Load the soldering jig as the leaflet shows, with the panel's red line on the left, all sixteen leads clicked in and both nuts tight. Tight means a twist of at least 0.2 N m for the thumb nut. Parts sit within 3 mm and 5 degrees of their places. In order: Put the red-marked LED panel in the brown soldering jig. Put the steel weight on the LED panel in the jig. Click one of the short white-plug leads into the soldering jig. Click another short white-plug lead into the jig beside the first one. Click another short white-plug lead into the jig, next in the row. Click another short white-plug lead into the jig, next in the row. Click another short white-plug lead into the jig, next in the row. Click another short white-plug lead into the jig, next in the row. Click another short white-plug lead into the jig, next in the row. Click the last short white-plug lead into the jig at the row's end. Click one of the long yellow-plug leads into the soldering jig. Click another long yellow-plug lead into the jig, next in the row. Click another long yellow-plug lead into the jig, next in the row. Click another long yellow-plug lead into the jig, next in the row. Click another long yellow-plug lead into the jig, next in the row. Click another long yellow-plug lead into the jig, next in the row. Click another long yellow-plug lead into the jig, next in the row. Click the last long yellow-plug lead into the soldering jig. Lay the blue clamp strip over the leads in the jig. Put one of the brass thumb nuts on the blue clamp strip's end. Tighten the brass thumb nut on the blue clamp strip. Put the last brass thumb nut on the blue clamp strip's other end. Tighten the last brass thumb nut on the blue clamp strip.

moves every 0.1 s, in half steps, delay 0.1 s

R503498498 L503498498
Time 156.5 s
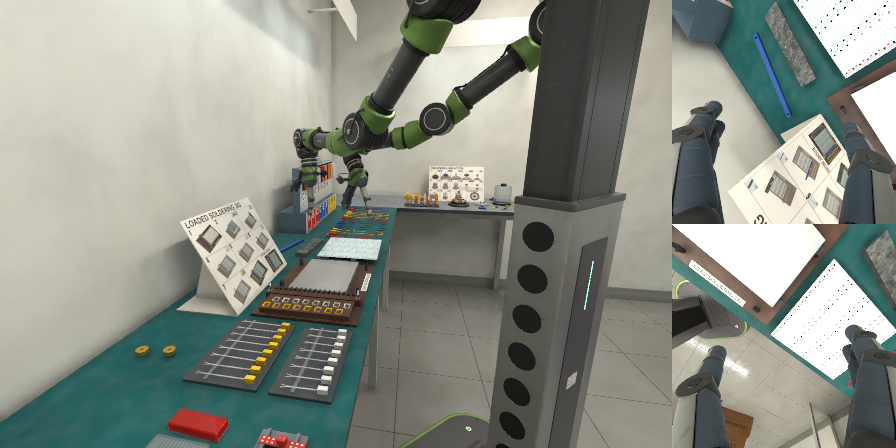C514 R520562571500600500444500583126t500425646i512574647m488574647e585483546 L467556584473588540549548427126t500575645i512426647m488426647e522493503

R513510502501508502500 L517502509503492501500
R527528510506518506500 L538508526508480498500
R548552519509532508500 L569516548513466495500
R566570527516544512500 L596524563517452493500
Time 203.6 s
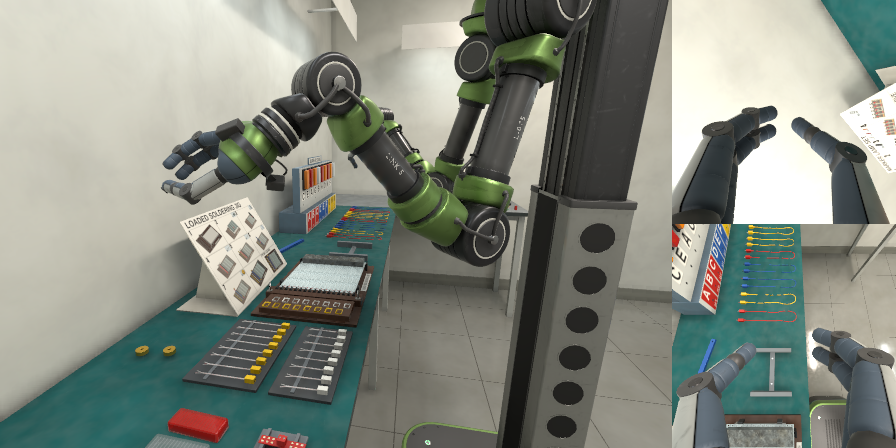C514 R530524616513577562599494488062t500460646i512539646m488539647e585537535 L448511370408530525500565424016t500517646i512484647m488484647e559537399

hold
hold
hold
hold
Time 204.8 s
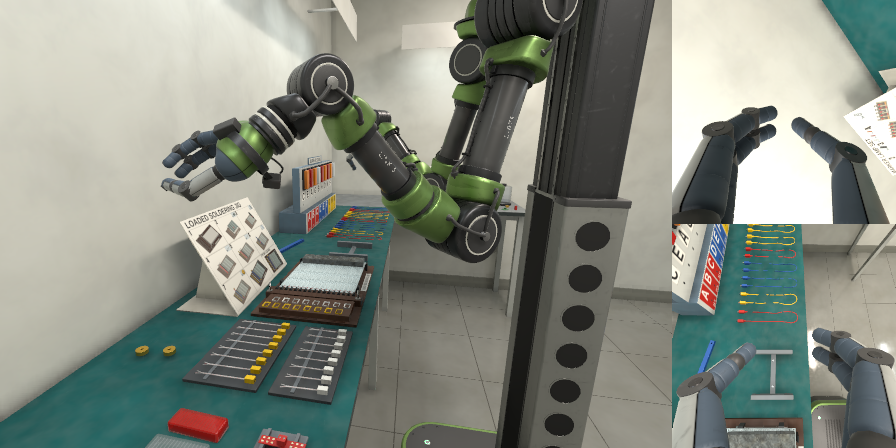C514 R529526619513578561599493488062t500460646i512539646m488539647e585537535 L446511373408531525500564423016t500517646i512484647m488484647e558537400

L499566568497510479500
L499584589497514472500
L506598603496518468500
L512608611495520465500
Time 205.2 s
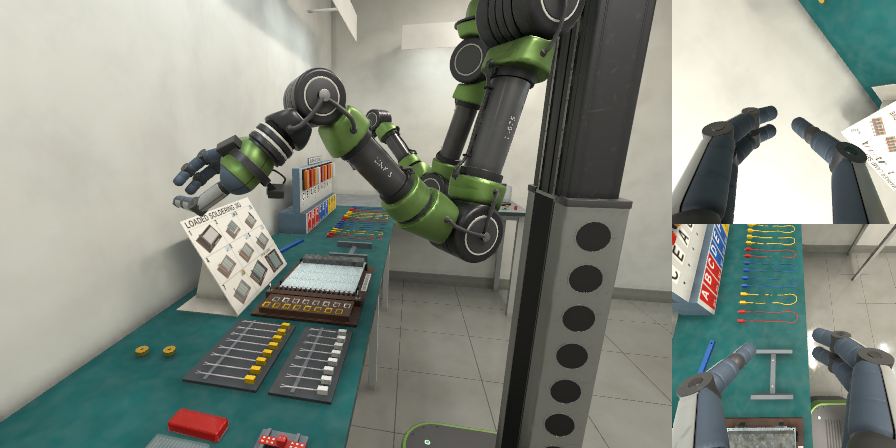C514 R529526619513578561599493488062t500460646i512539646m488539647e585537535 L446520382413540529503563422016t500517646i512484647m488484647e560538402

L524614614491520463500
L531614616489520462500
L540614614488522460500
L549612612486522461500
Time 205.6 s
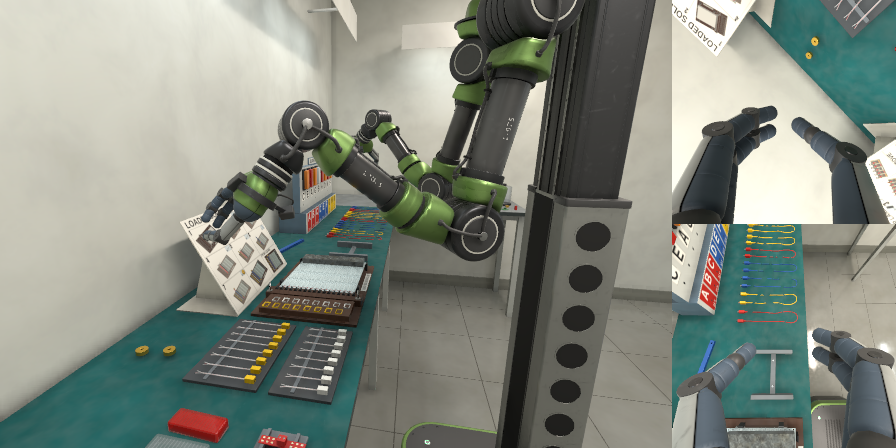C514 R529526619513578561599493488062t500460646i512539646m488539647e585537535 L449538401426557536507559419016t500517646i512484647m488484647e563539407

L560610609484522460500
L569608605481522462500
L579606600479524461500
L588606596477526463500
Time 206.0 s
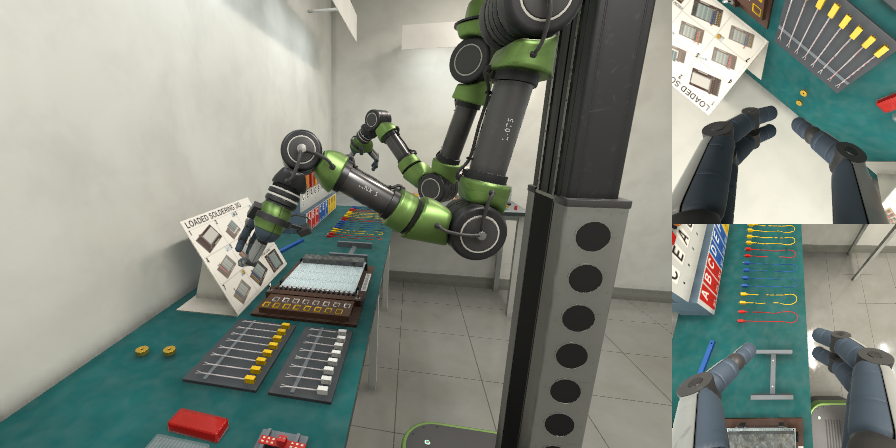C514 R529526619513578561599493488062t500460646i512539646m488539647e585537535 L458557419445575537509549414016t500517646i512484647m488484647e567539410

L599604588475526462500
L607602582472526464500
L613596573468528465500
L622594563464530466500
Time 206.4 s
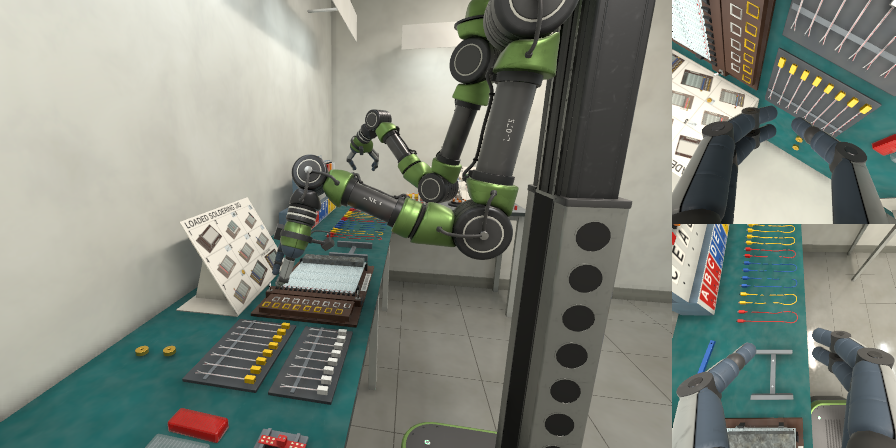C514 R529526619513578561599493488062t500460646i512539646m488539647e585537535 L473575434468589532505535407016t500517646i512484647m488484647e572540412

L629590551459532466500
L630588539459530468500
L617586527462528473500
L593586516468522479500
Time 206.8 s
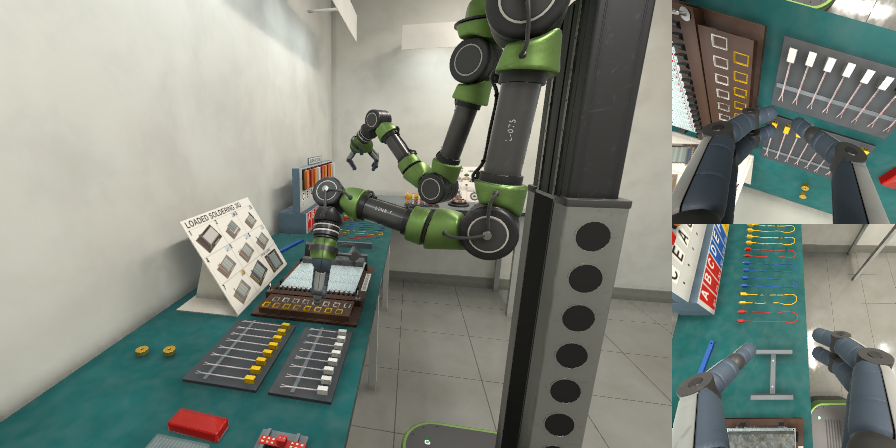C514 R529526619513578561599493488062t500460646i512539646m488539647e585537535 L494590443490598514493514401016t500517646i512484647m488484647e577540412

L562580506479514486500
R501498498 L535570501
L515546500
hold
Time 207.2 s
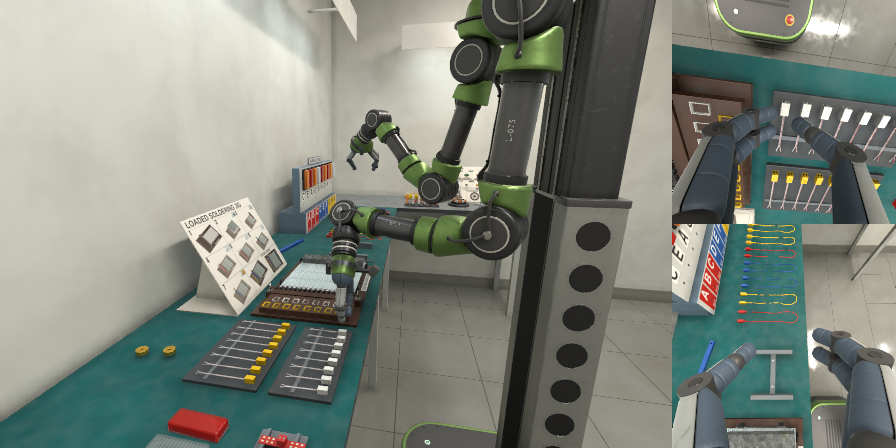C514 R529526619513578561599493488062t500460646i512539646m488539647e585537536 L506604445500600500484500401016t500517646i512484647m488484647e578540411

hold
L502500499
hold
hold
L497512497
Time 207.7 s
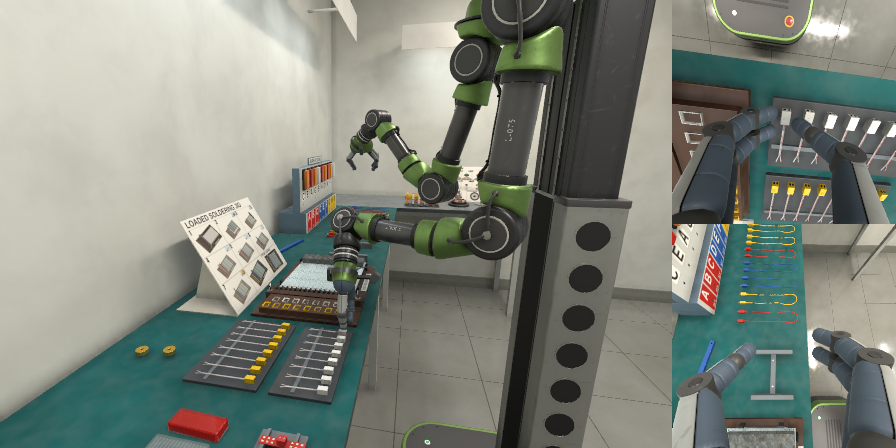C514 R529526619513578561599493488062t500460646i512539646m488539647e585537536 L507607446500600500484500401016t500517646i512484647m488484647e578540411

L494522498
L494528498
L498524499
L500518500
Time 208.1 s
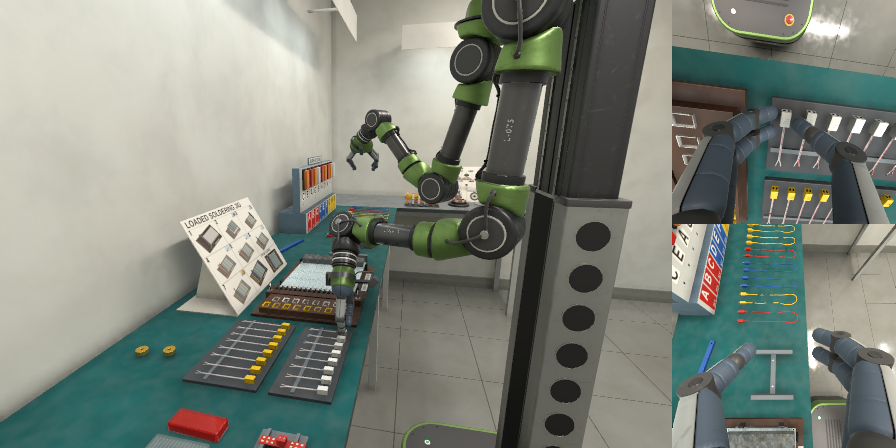C514 R529526619513578561599493488062t500460646i512539646m488539647e585537536 L506610445500600500484500401016t500517646i512484647m488484647e577540412

L501512502t500495500i500504500m500505500
L501506498t500494500i500505500
L502502494i500505500m500505500
L500500492t500497499i500502499m500502499
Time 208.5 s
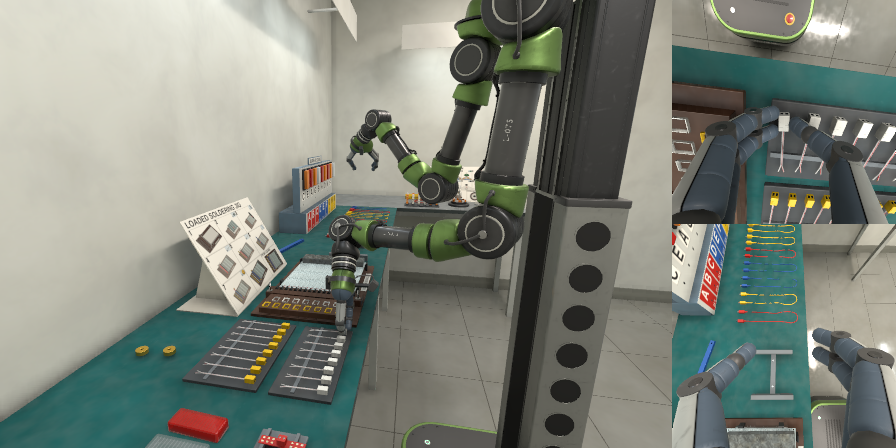C514 R529526619513578561599493488062t500460646i512539646m488539647e585537536 L506612446500600500484500401009t500513646i512487647m488487647e577540412

L502498494t500494497i500505498m500505498
L501488496t500490495i500508496m500508496
L501474496t500490495
L502458499t500490496i500509497m500509497
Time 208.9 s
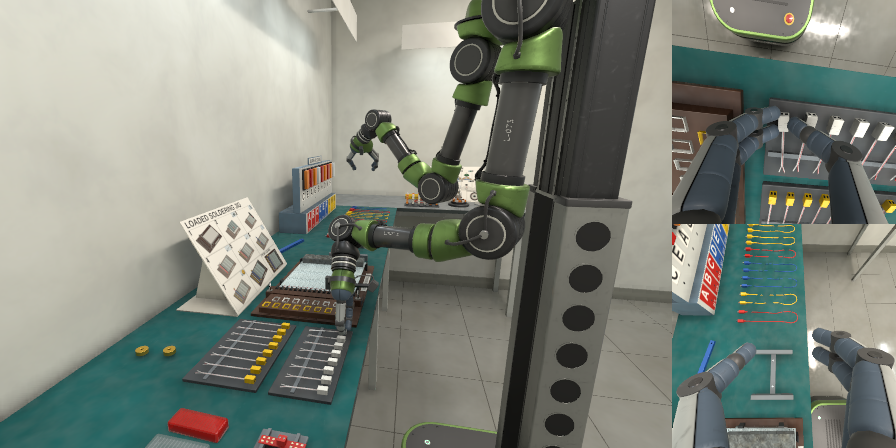C514 R529526619513578561599493488062t500460646i512539646m488539647e585537536 L506612445500600500484500401007t500512645i512488646m488488646e577540412

L501448498m500509497
L492438506500504500500
L482436514500510500500
L463446530500532500500
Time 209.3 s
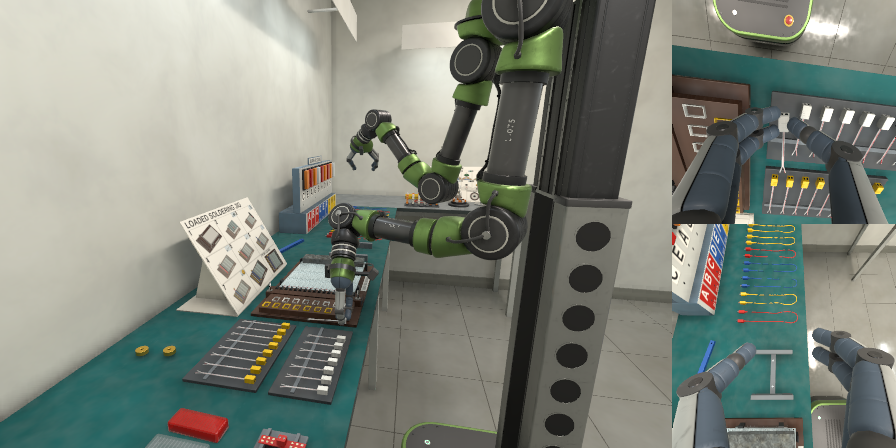C514 R529526619513578561599493488062t500460646i512539646m488539647e585537536 L505603445500600500483500401007t500512645i512488647m488489647e578540412

L447464544500558500500
L426480559500582500500
L411492572500596500500
L400496579501602502500
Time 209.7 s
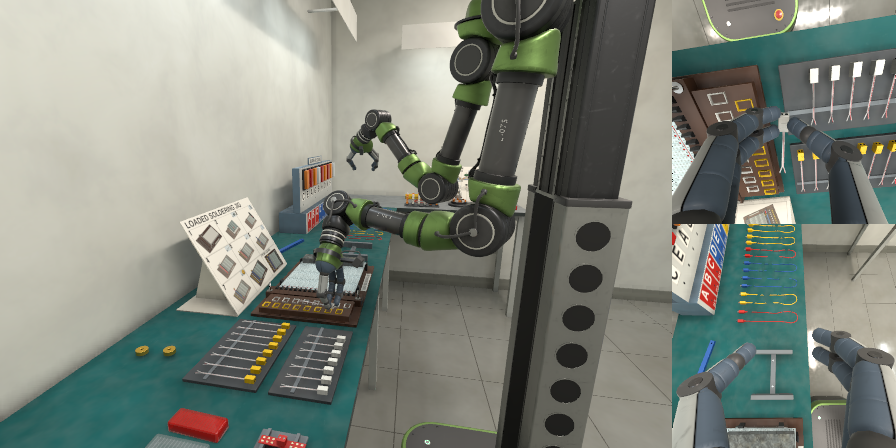C514 R529526619513578561599493488062t500460646i512539646m488539647e585537536 L496597453501600500453500412007t500512645i512488647m488489647e574540415

L397498583501604502500
L397498583501604502500
L397498584501604502500
L397498582501604502500
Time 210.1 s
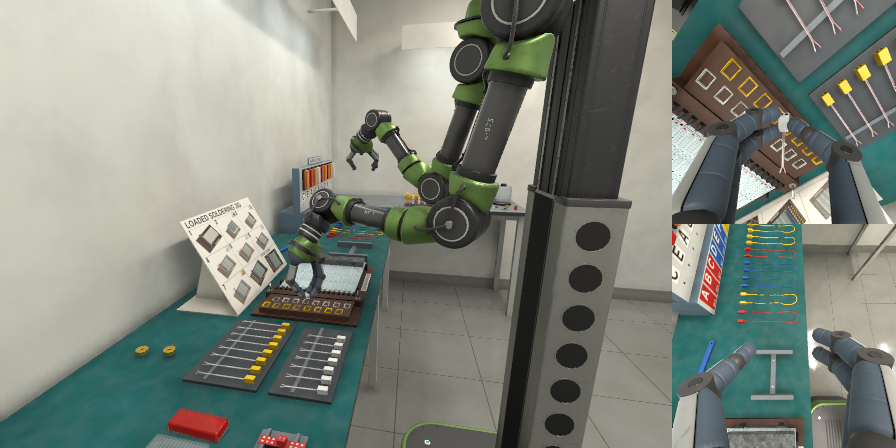C514 R529526619513578561599493488062t500460646i512539646m488539647e585537536 L479597466501600499412501452007t500512645i512488647m488489647e565538422

L398500579503602503500
L412506568503592503500
L430518554503578503500
L453534537503552503500
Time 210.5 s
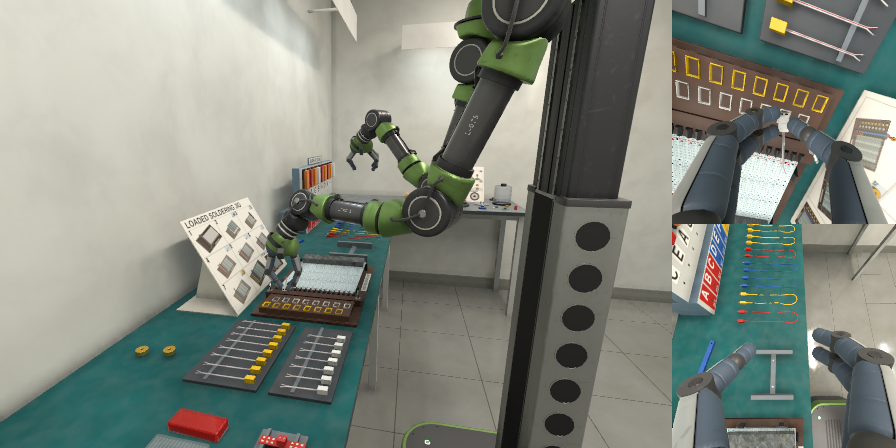C514 R529526619513578561599493488062t500460646i512539646m488539647e585537536 L464598479501600499400501506007t500512645i512488647m488489646e553534429

L472544521
L487536509
L495520503502502501500
hold
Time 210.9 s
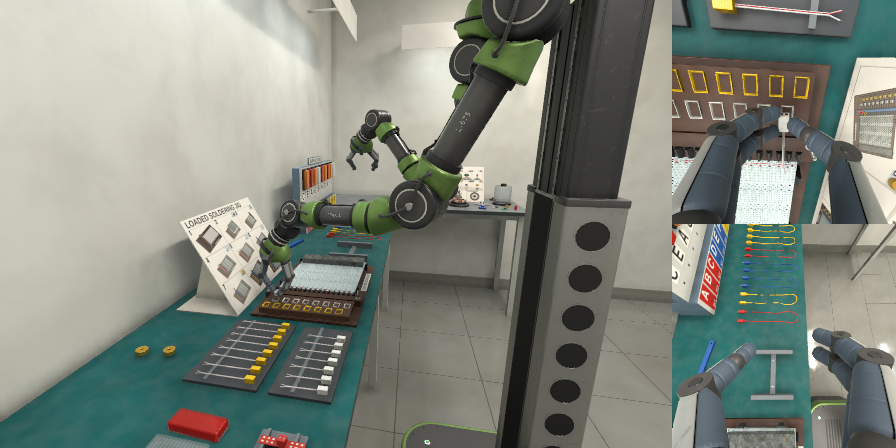C514 R529526619513578561599493488062t500460646i512539646m488539647e585537535 L458604483500600500403500523007t500512645i512488647m488489647e547531432

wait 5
L501498496
hold
hold
hold
L499502498500504500500
L497506497500508500500
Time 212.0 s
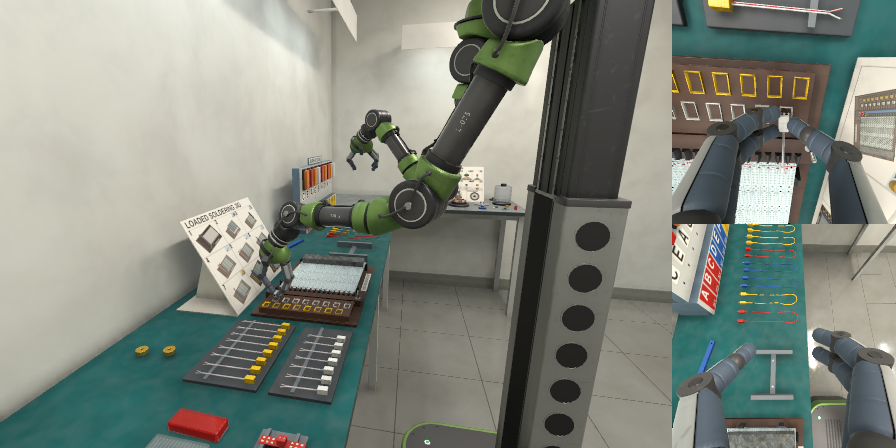C514 R529526619513578561599493488062t500460646i512539646m488539647e585537536 L458605483500600500403500523007t500512645i512488647m488489647e546531432

L497508497
L499508498
L501508498
L501510498
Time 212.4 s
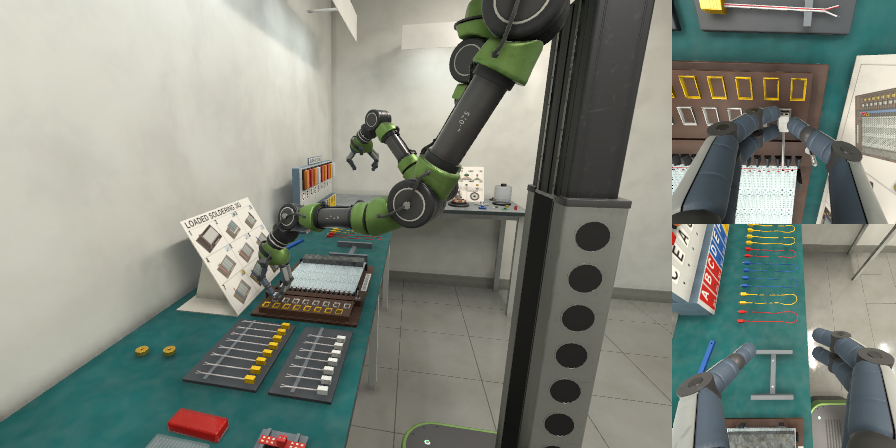C514 R529526619513578561599493488062t500460646i512539646m488539647e585537536 L457606483500600500404500526007t500512645i512488647m488489647e546531432

L501512498
L501512498
L502510499
hold
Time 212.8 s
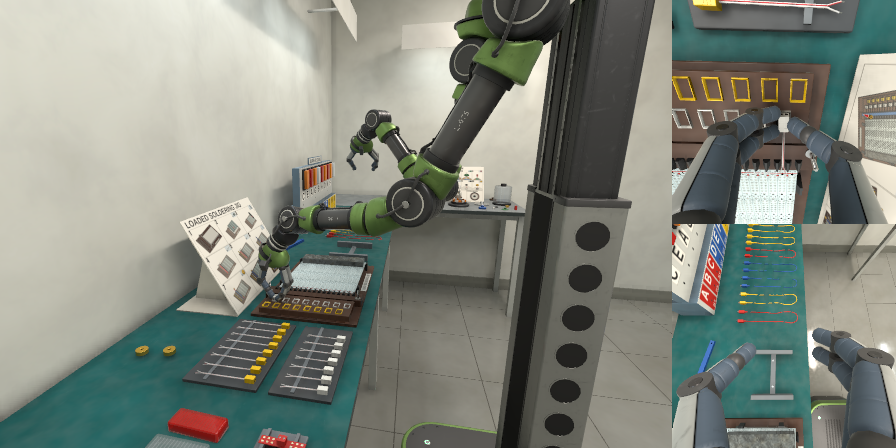C514 R529526619513578561599493488062t500460646i512539646m488539647e585537536 L457608483500600500404500527007t500512645i512488647m488489646e545530433

hold
hold
L501500496t500493498i500507498m500506498
L501496496t500498499i500502499m500502499
L501486496t500501500i500499500m500499500
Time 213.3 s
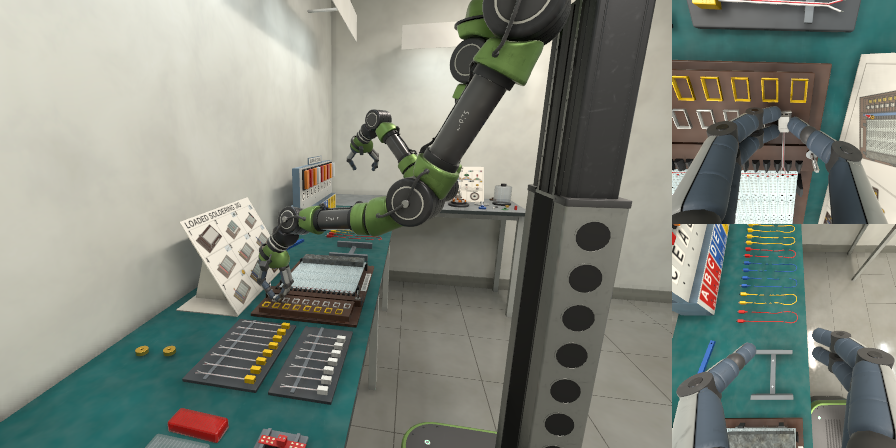C514 R529526619513578561599493488062t500460646i512539646m488539647e585537535 L457608483500600500404500527007t500513645i512488646m488489646e545530433

L503476495t500502500i500498500m500498500
L514466487500492500500t500503500i500497500m500497500
L527464476500482500500i500498500m500497500
L547472457500460500500i500498500
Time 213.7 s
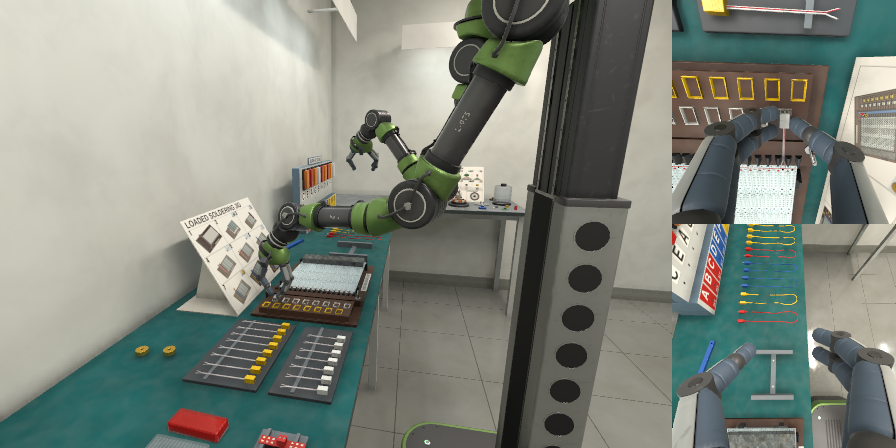C514 R529526619513578561599493488062t500460646i512539646m488539647e585537536 L458604482500600500403500525012t500515645i512486646m488486647e546531432

L563482440500438500500t500501500
L580492424500416500500
L591498414500404500500
L597500406500400500500
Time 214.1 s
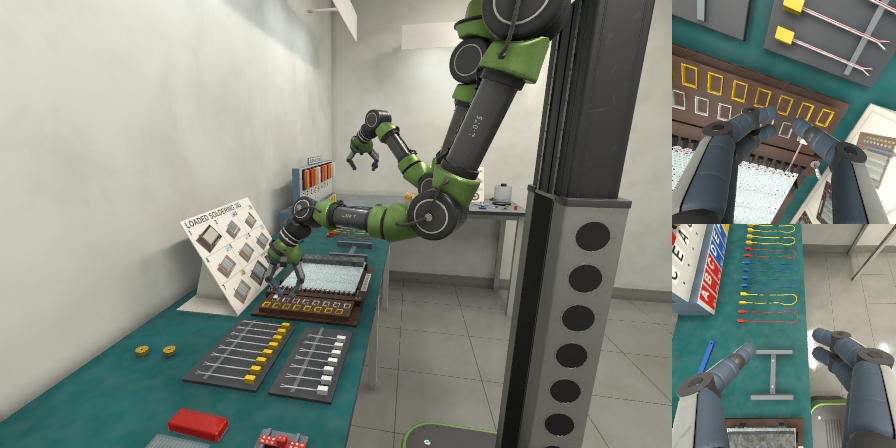C514 R529526619513578561599493488062t500460646i512539646m488539647e585537536 L468602473500600501400500490015t500517646i512484646m488484647e556535427

L600500402498398499500
L603500401498398499500
L602500403498396499500
L602500403498396499500
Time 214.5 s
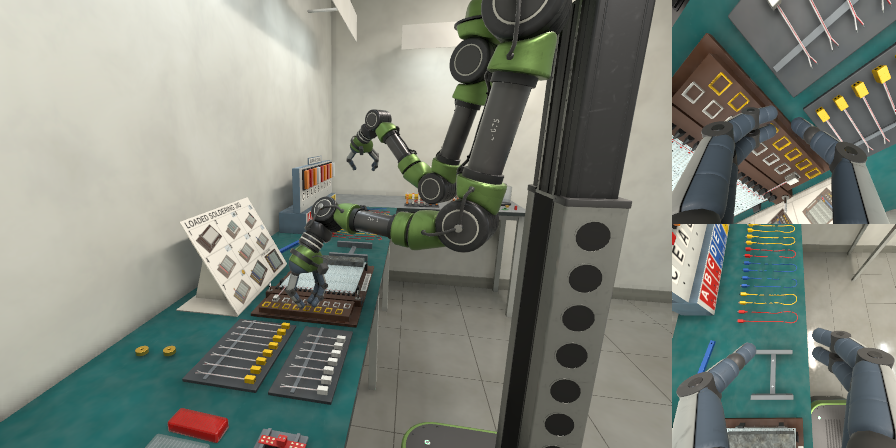C514 R529526619513578561599493488062t500460646i512539646m488539647e585537536 L485602458500600501422500438015t500517646i512484646m488484647e568539419

L597500406499398498500
L586504419499408498500
L569512434499420498500
L552524454499446498500
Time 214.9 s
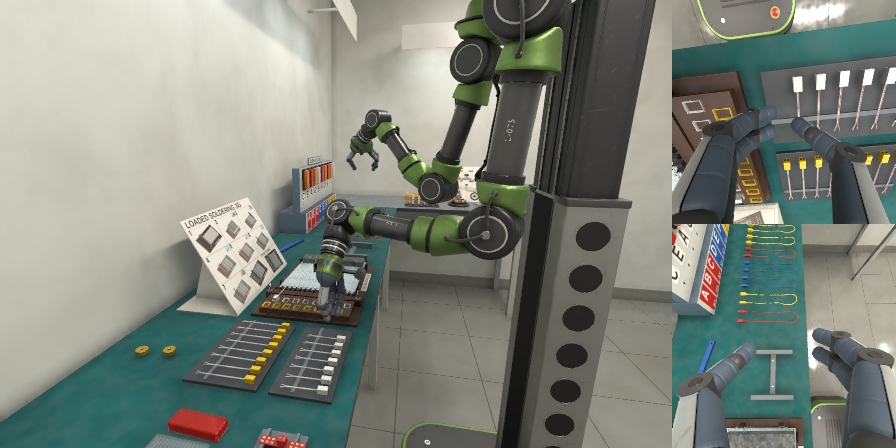C514 R529526619513578561599493488062t500460646i512539646m488539647e585537536 L500602443499600501466501406015t500517646i512484646m488484647e577540412

L536534466499470498500
L522530481
hold
hold
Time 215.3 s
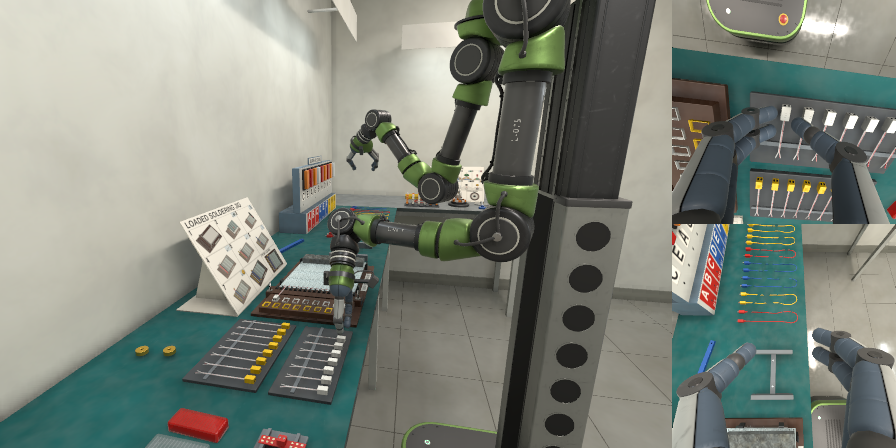C514 R529526619513578561599493488062t500460646i512539646m488539647e585537536 L505607438500600500484500401015t500517646i512484646m488484647e581540410

hold
hold
L501512498500502500500
L501522498500504500500
L500528500
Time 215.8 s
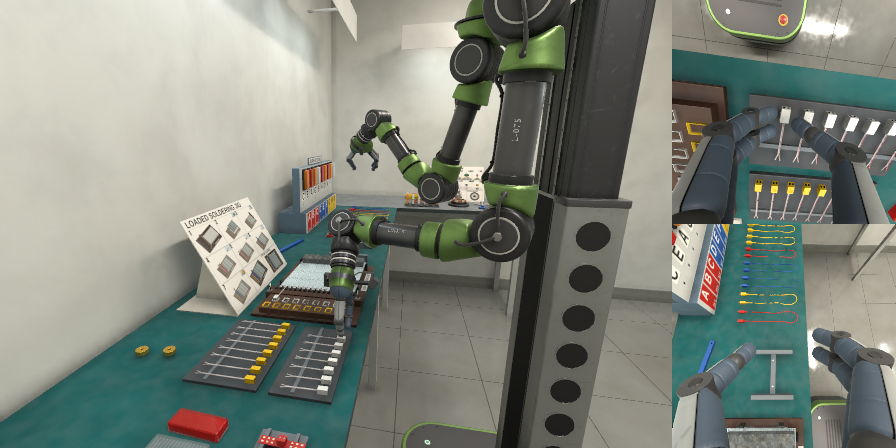C514 R529526619513578561599493488062t500460646i512539646m488539647e585537536 L505607438500600500484500401015t500517646i512484646m488484647e581540410

L500524500
L501518502
L501510502t500496500i500504500m500504500
L501506498t500495500i500505500m500505500
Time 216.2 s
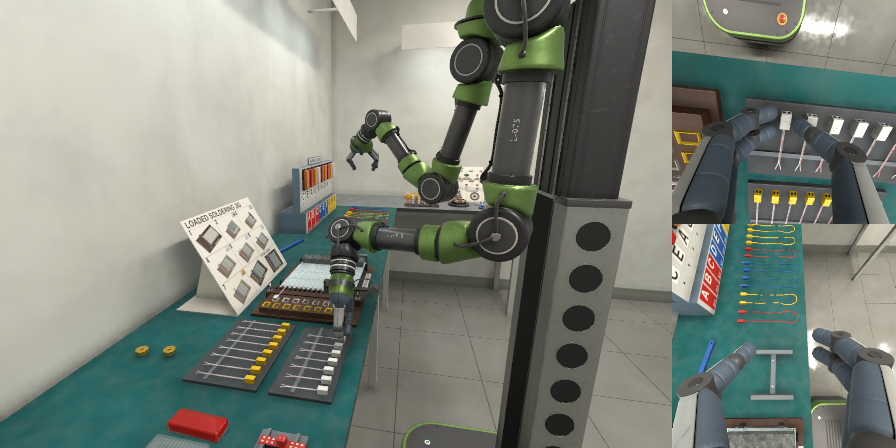C514 R529526619513578561599493488062t500460646i512539646m488539647e585537536 L505612438500600500482500402015t500517646i512484646m488484647e580540410

L500502492t500495500m500505500
Lt500498499i500501499m500501499
L502498494t500495497i500504498m500504498
L503488497t500491496i500507497m500507497
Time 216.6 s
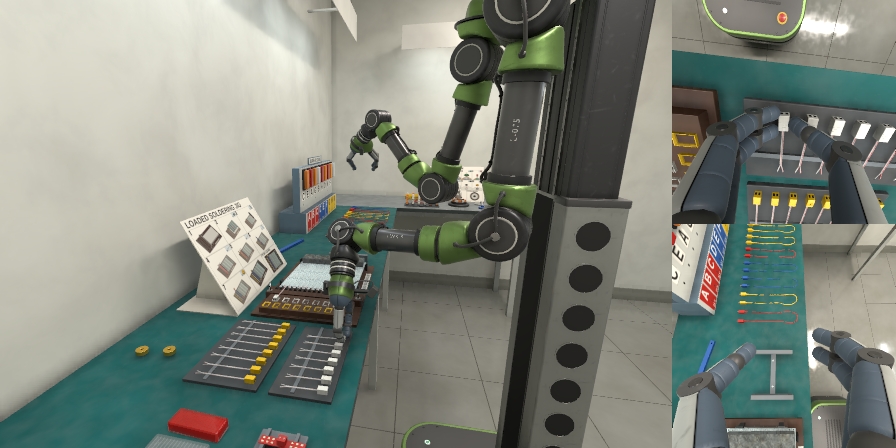C514 R529526619513578561599493488062t500460646i512539646m488539647e585537536 L505612438500600500482500402009t500513646i512487647m488487647e580540410

L502476499t500490496m500508497
L502460499i500508497m500508497
L500448500
L494438507500502500500m500508497
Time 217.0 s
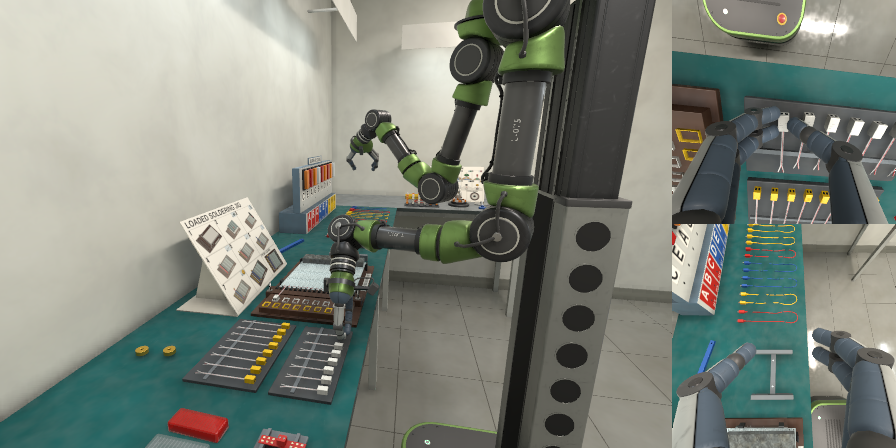C514 R529526619513578561599493488062t500460646i512539646m488539647e585537536 L505609437500600500482500402007t500512645i512487646m488488646e581540410

L483436516500510500500
L468446533500532500500
L456464550500558500500
L440480569500582500500
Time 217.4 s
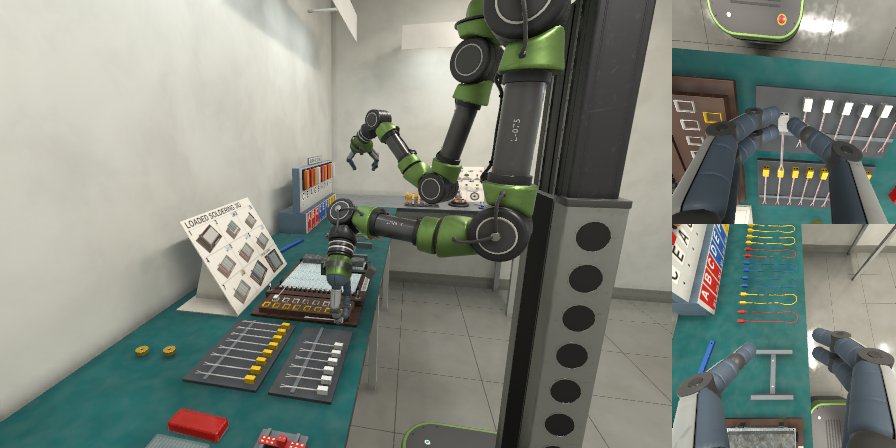C514 R529526619513578561599493488062t500460646i512539646m488539647e585537536 L503600440500600500477500403007t500512645i512487646m488488646e580540410

L427490582500594500500
L418496590500602500500
L415498595501602502500
L414498597501604502500
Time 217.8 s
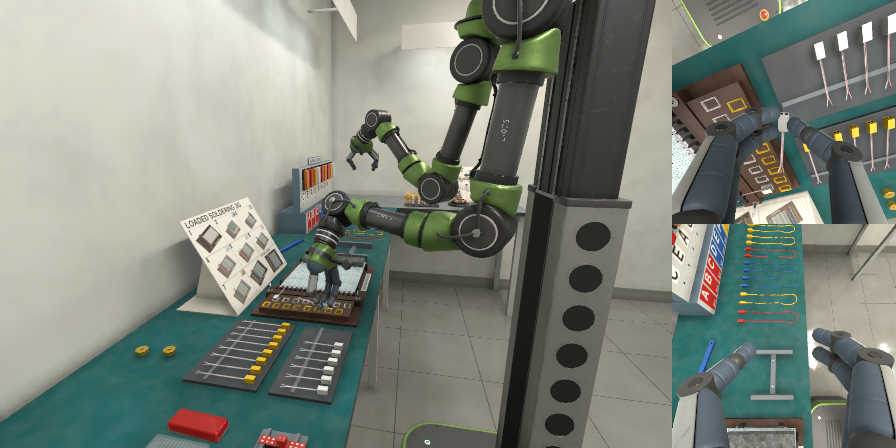C514 R529526619513578561599493488062t500460646i512539646m488539647e585537536 L492597452501600500434500425007t500512645i512487646m488488646e573540415

L414498597501604502500
L415498595501604502500
L416500591504600501500
L428508578504590501500
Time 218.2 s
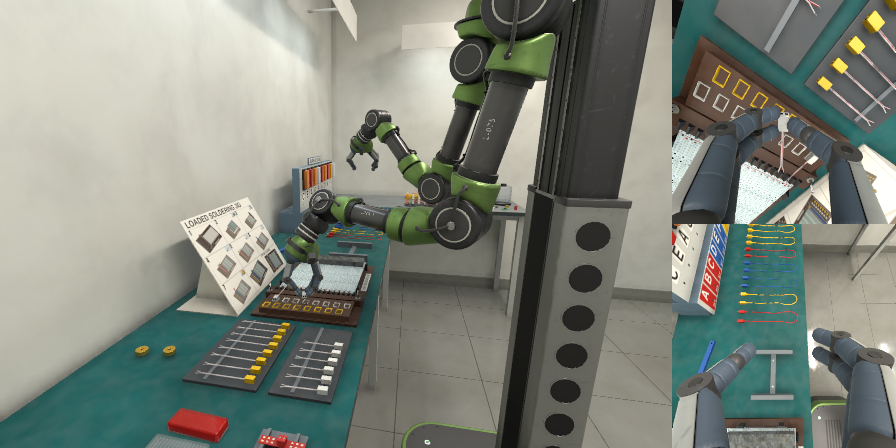C514 R529526619513578561599493488062t500460646i512539646m488539647e585537536 L478597468501600499403501474007t500512645i512487646m488488646e564538422

L442518563503576503500
L462534542503550503500
L477544525
L489536510
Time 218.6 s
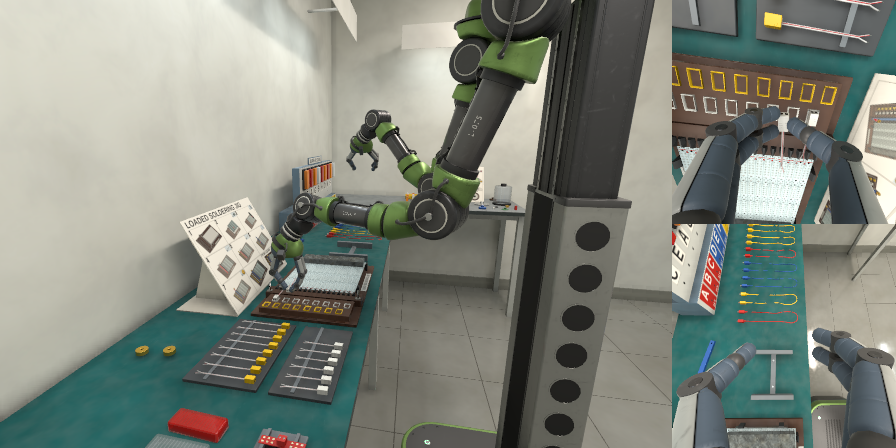C514 R529526619513578561599493488062t500460646i512539646m488539647e585537536 L467600480500600499402500519007t500512645i512487646m488488646e555535428

L497520503502502501500
hold
Lt500495498i500506498m500506498
hold
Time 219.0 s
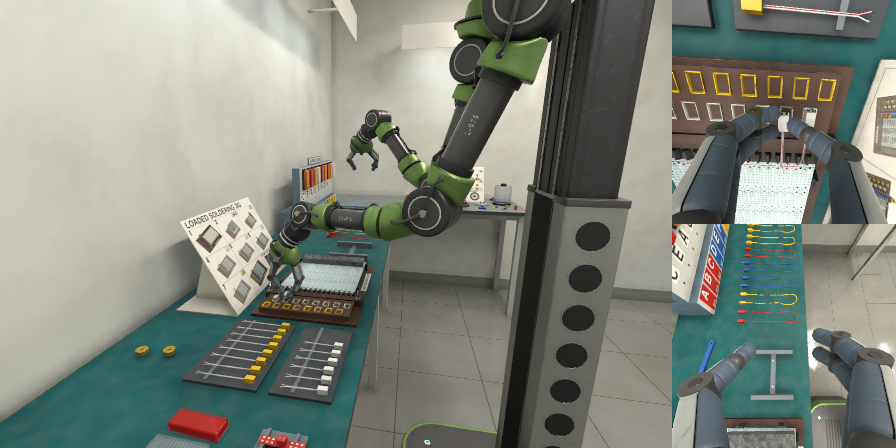C514 R529526619513578561599493488062t500460646i512539646m488539647e585537536 L466604482500600500403500523007t500512645i512487646m488488646e553534429

hold
L499504498
L496506499500502500500
L496508499
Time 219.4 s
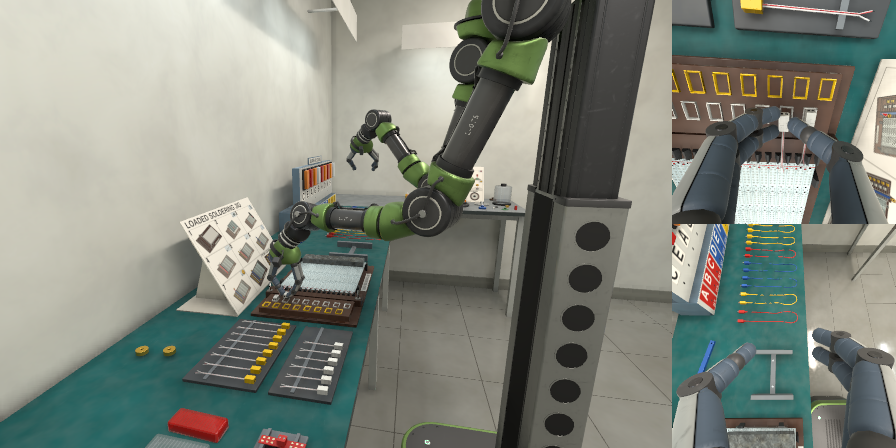C514 R529526619513578561599493488062t500460646i512539646m488539647e585537536 L466605482500600500403500523008t500513645i512488646m488488646e553534429

L496506499
L499508498
L501510498
L502514499
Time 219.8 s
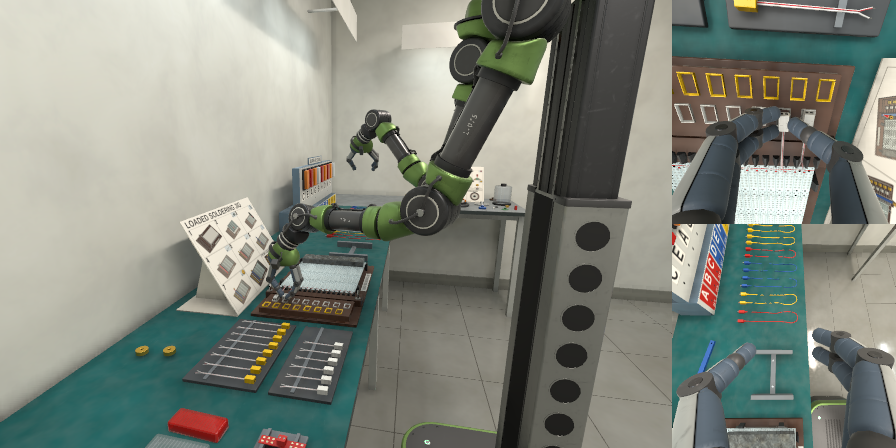C514 R529526619513578561599493488062t500460646i512539646m488539647e585537536 L465606482500600500403500524008t500513645i512488646m488488646e552534429

L502514499
hold
hold
Lt500493497i500507497m500507497
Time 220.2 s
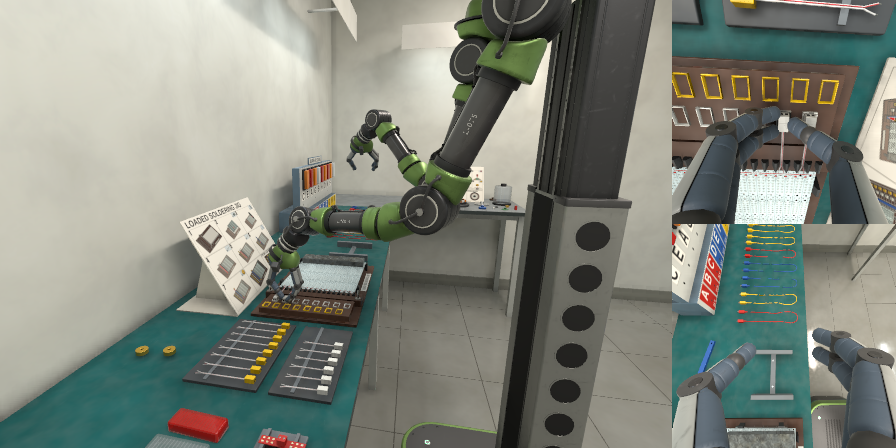C514 R529526619513578561599493488062t500460646i512539646m488539647e585537536 L465608482500600500403500524007t500512645i512488646m488488646e552533430

Lt500492497m500508497
Lt500491497i500508497
hold
Lt500496499i500504499m500504499
L501498498t500501500i500501500m500501500
L501490498t500502500i500499500m500499500
L501480496t500502500i500498500m500498500
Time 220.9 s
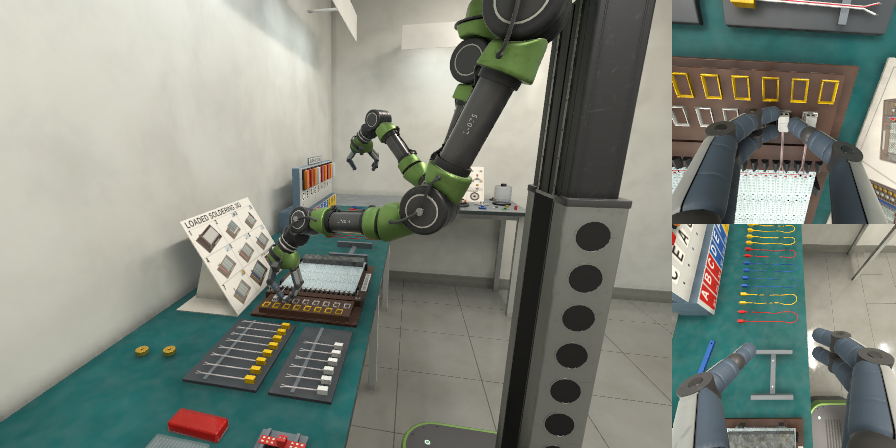C514 R529526619513578561599493488062t500460646i512539646m488539647e585537536 L465608482500600500403500524009t500513645i512487646m488488646e552533430

L506470491500496500500
L516464479500490500500
L531468463500472500500t500501500m500499500
L544478443500450500500t500502500i500499500m500498500
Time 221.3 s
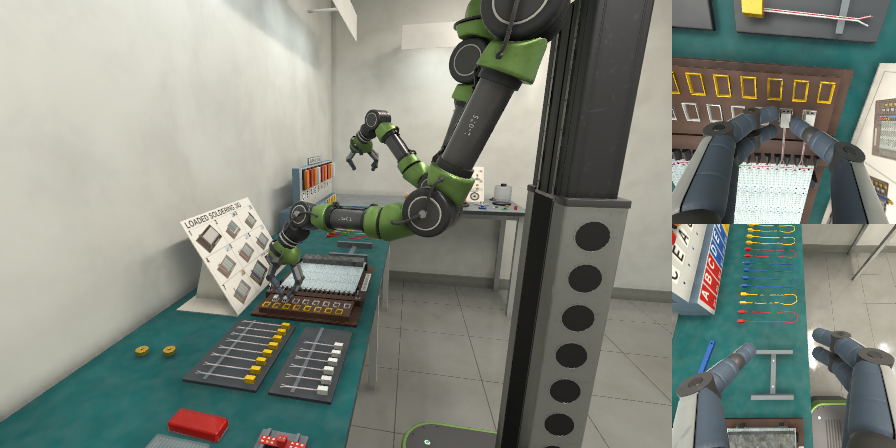C514 R529526619513578561599493488062t500460646i512539646m488539647e585537536 L466604480500600500402500521012t500515645i512485646m488486646e553534429

L560490423500428500500
L570496407500412500500
L579498397500402500500
L581498391498398499500
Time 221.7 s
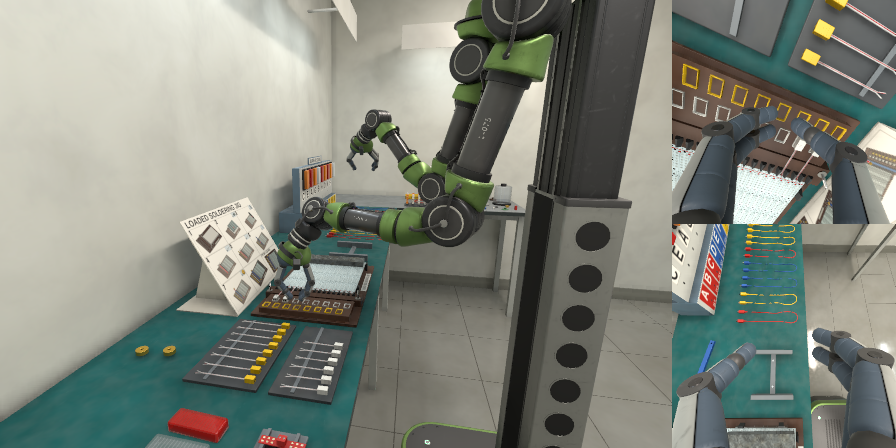C514 R529526619513578561599493488062t500460646i512539646m488539647e585537536 L475602468500600501402500482015t500516645i512485646m488484646e562538423

L584500388498398499500
L584500388498398499500
L585500388498398499500
L583500392498400499500
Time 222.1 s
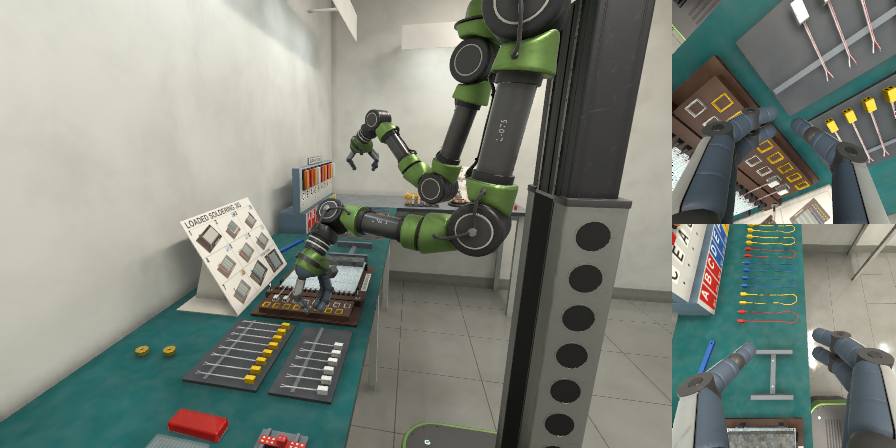C514 R529526619513578561599493488062t500460646i512539646m488539647e585537536 L489602451500600501427500431015t500516645i512485646m488484646e573540415

L576502400499404498500
L563508417499414498500
L550518437499434498500
L535532455499460498500
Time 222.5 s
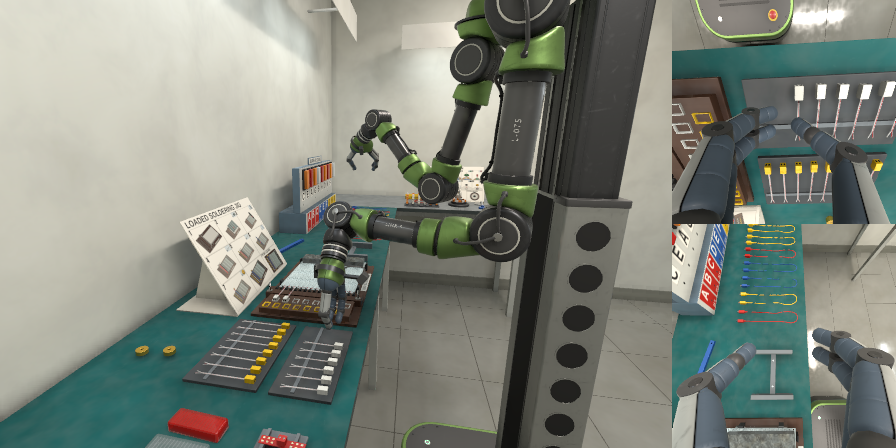C514 R529526619513578561599493488062t500460646i512539646m488539647e585537536 L500602435499600501472501404015t500516645i512485646m488484646e581540410

L522534471
L513524483
hold
hold
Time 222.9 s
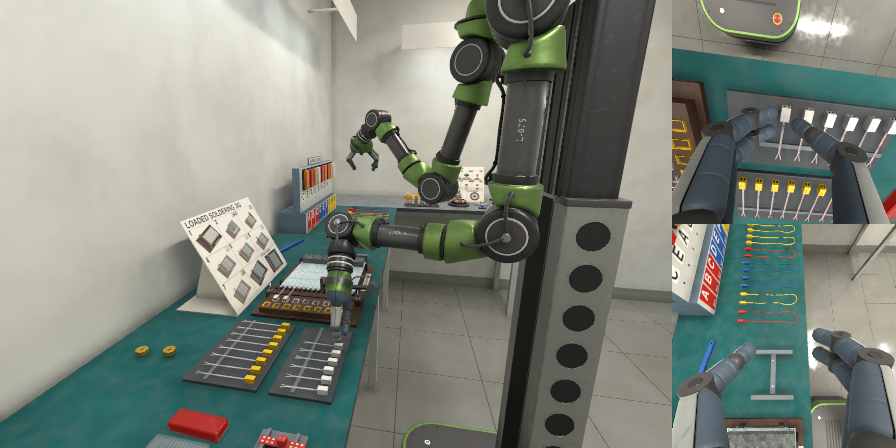C514 R529526619513578561599493488062t500460646i512539646m488539647e585537536 L504607430500600500484500401015t500516645i512485646m488484646e583540409

hold
hold
L500510500
L499522502
L499528502
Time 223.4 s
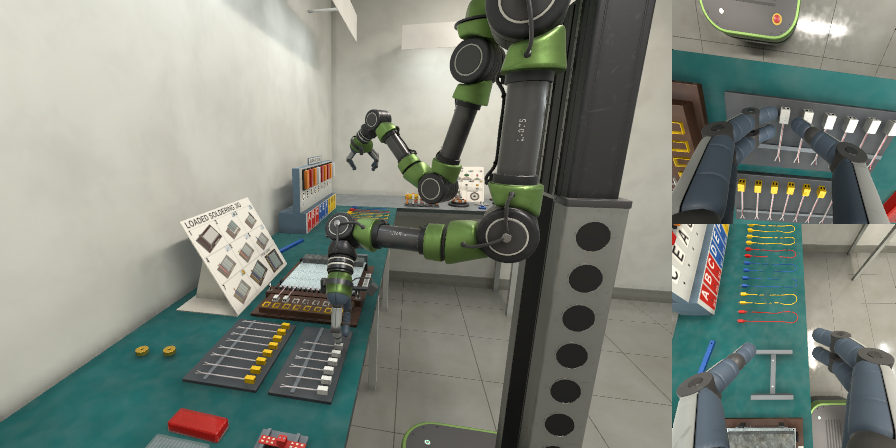C514 R529526619513578561599493488062t500460646i512539646m488539647e585537536 L504608430500600500484500401015t500516645i512485646m488484646e583540408

L501524502
L501518502
L501510502t500497500i500503500m500504500
L501506498t500496500i500504500m500505500
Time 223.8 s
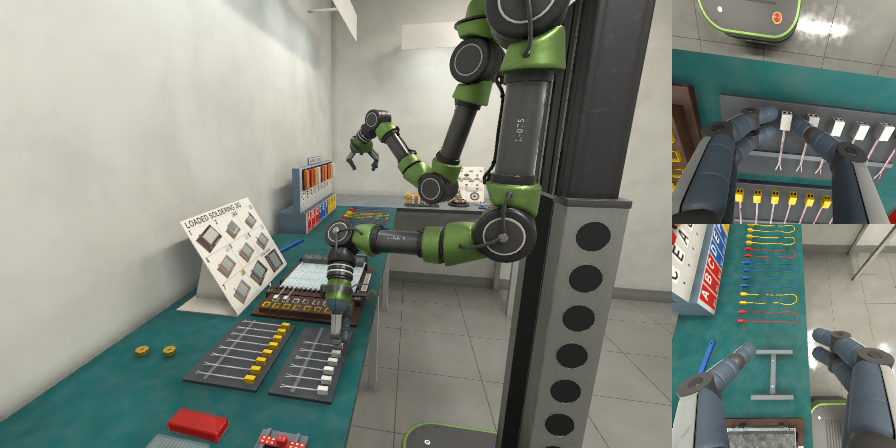C514 R529526619513578561599493488062t500460646i512539646m488539647e585537536 L504612431500600500484500401015t500516645i512485646m488484646e582540409

L500502494
L500500492i500504500m500504500
L502498494t500497499i500502499m500502499
L501488496t500493497i500504498m500505498
